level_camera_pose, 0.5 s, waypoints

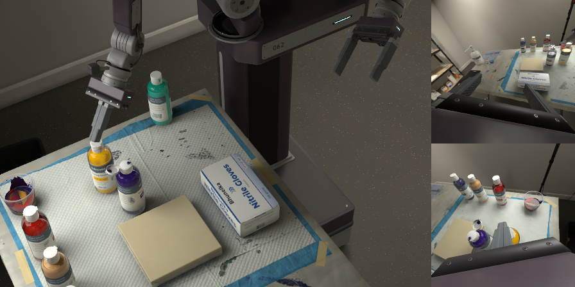R -367 1334 1262, -37 73 -58, -84 0 54, 0. L 288 1172 1297, -50 46 -74, -60 43 67, 110. Camera 2306, -3 74 68, 100 4 0
R408833565463573442416500554000 L572793574450546426440543567110

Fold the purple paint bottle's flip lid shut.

R410832560483572432403500523000 L572793575450546426440543567110
